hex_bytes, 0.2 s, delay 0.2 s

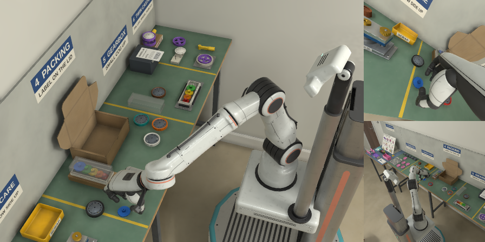R -215 1352 884, -4 100 2, -87 -4 49, 28, tips 24 32 155, 24 101 157, 9 62 105, -14 57 94, -31 56 84. Base. Camera 1380, -1 72 69, 100 1 0

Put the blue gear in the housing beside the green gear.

8027FF80B800800800CB7800800800800800800800800800800800800800800800800800800
